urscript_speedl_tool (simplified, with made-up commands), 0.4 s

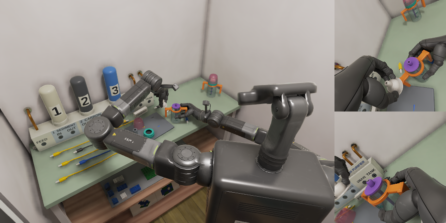R 41 786 913, -96 30 -1, -1 0 100, 50, tips 15 12 124, 21 77 125, 4 77 125, -12 76 121, -28 73 109. L -32 697 887, -1 100 0, -27 -1 -96, 24, tips 14 -28 124, 23 -67 125, 6 -67 125, -10 -42 56, -22 -42 51. Base. Camera 1703, -1 65 76, 100 1 0

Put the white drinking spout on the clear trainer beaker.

right: speedl(in_tool([0.000, 0.001, 0.000, 0.00, 0.00, 0.00]), a=5)
right: rq_move(161)
right: set_thumb([0.000, 0.000, 0.000])
right: set_index([0.000, 0.000, 0.000])
right: set_middle([0.000, 0.000, 0.000])
right: set_ring([0.000, 0.000, 0.000])
right: set_little([0.000, 0.000, 0.000])
left: speedl(in_tool([0.114, -0.087, -0.014, 0.00, 0.01, 0.52]), a=5)
left: rq_move(231)
left: set_thumb([0.000, 0.000, 0.000])
left: set_index([0.000, 0.000, 0.000])
left: set_middle([0.000, 0.000, 0.000])
left: set_ring([-0.002, -0.002, -0.002])
left: set_little([0.000, 0.000, 0.000])
set_base([0.000, 0.000, 0.000])
